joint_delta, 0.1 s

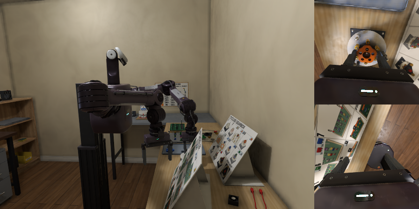R joints 137 71 -133 137 -82 11 -143, 334 -281 164, 0 0 -100, -92 -40 0, 110. L joints 101 9 -115 82 -69 13 73, 506 15 79, 0 0 -100, 100 -1 0, 60. Torso joints 691. Base. Camera 430 -1085 545, -11 98 -15, 99 11 -3

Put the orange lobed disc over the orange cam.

R500499500500500500501500 L497512502507509497497491 B500500500
